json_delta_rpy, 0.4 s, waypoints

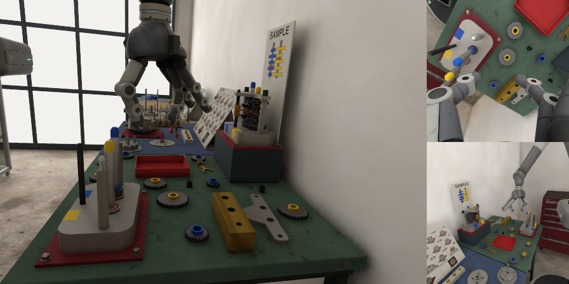R 446 -176 216, 3 2 -100, 90 44 4, 63, tips 0 -44 176, 30 124 157, 0 42 178, -30 121 160. Base. Camera 356 -711 300, 37 89 -25, 93 -37 8

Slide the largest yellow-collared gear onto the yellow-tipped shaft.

{"arm": {"position": {"x": 46.3, "y": 9.9, "z": -74.7}, "rotation": {"roll": -0.8, "pitch": 0.4, "yaw": -8.1}, "grip": 0.42, "thumb": {"thumb_x": 0.0, "thumb_y": -0.1, "thumb_z": 0.0}, "index": {"index_x": 0.0, "index_y": 0.7, "index_z": -0.7}, "middle": {"middle_x": 0.0, "middle_y": 0.1, "middle_z": -0.1}, "ring": {"ring_x": 0.0, "ring_y": 3.7, "ring_z": -3.6}}}
